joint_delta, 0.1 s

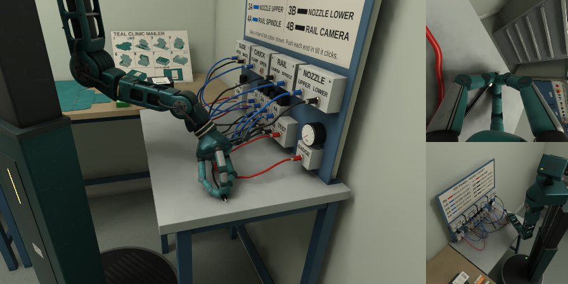R joints 69 -5 86 -6 -38 108, 122 -398 19, -48 -60 -63, -87 30 38, 0, tips 0 -11 150, 1 1 145, -10 6 151. Torso joints 829. Base. Camera -360 -697 444, 73 50 -46, 57 -82 2

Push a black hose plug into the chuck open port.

R501503492506499498530t500526481i476486476m534479467 B500500500
